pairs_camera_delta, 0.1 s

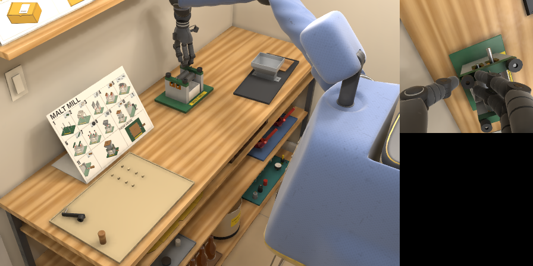R -79 -342 2259, -1 78 62, 53 53 -66, 27, tips 0 -25 177, 15 24 178, -15 24 178. Base. Camera 1297, 1 -78 -63

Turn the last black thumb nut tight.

position x=-1 y=+1 z=-1 rotation rx=+0.6 ry=-18.7 rz=-15.0 thumb thumb_x=+0 thumb_y=+0 thumb_z=+0 index index_x=+0 index_y=+1 index_z=+0 middle middle_x=+0 middle_y=+0 middle_z=+0 | base forward=+0 left=+0 turn_left=+0.0
